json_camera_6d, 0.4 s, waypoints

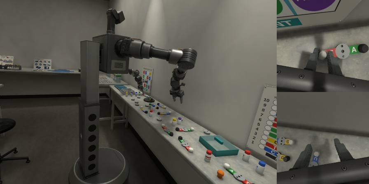R 352 80 1212, 28 78 56, 70 23 -68, 58. L 68 14 1840, 33 91 24, 5 24 -97, 24. Base. Camera 467, 9 -97 -24
{"right": {"position": [0.352, 0.080, 1.212], "rotation": [0.661, -0.578, 0.479, 0.696, 0.233, -0.679], "gripper": 0.058}, "left": {"position": [0.068, 0.014, 1.840], "rotation": [0.944, -0.329, -0.034, 0.049, 0.242, -0.969], "gripper": 0.024}, "base": [0.000, 0.000, 0.000]}

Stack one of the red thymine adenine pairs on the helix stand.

{"right": {"position": [0.352, 0.080, 1.212], "rotation": [0.661, -0.578, 0.479, 0.696, 0.233, -0.679], "gripper": 0.058}, "left": {"position": [0.074, -0.028, 1.818], "rotation": [0.942, -0.334, -0.011, 0.075, 0.244, -0.967], "gripper": 0.014}, "base": [0.000, 0.000, 0.000]}
